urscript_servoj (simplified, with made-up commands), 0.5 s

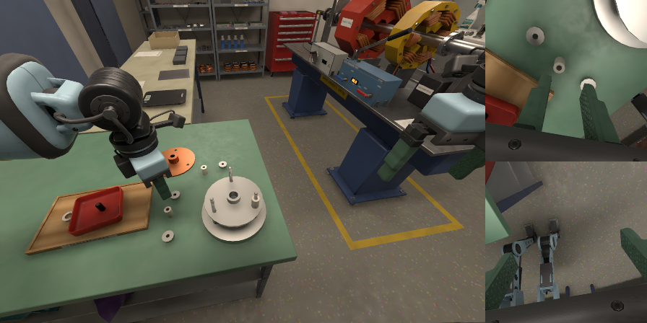R joints 130 64 -74 122 -68 111 -117, 376 -300 232, 0 0 -100, 0 -100 0, 110. L joints 129 43 -96 115 -79 88 19, 441 171 122, 0 -1 -100, -80 -60 0, 32. Torso joints 418. Base. Camera 189 -2 449, 71 -2 -70, -3 -100 0
right: servoj([2.2650, 1.1254, -1.2907, 2.1341, -1.1843, 1.9308, -2.0456])
right: rq_move(0)
left: servoj([2.2562, 0.7425, -1.6790, 2.0130, -1.3845, 1.5392, 0.3298])
left: rq_move(181)
set_torso([0.418])
set_base([0.000, 0.000, 0.0000])

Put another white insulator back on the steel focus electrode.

left: servoj([2.1614, 0.7766, -1.7661, 2.0353, -1.5160, 1.4392, 0.3168])
